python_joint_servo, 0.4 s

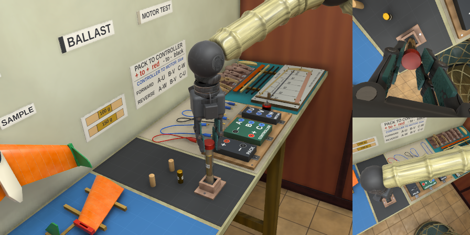R joints 123 -16 76 81 -53 -75 -61, 533 426 1030, 0 0 -100, -52 -85 -1, 30. Torso joints 554. Camera -6 927 1518, 70 -52 -49, -63 -77 -8
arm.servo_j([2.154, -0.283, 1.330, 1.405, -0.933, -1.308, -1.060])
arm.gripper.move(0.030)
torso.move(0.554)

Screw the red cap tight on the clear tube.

arm.servo_j([2.251, -0.311, 1.231, 1.406, -0.793, -1.221, -0.268])
arm.gripper.move(0.029)
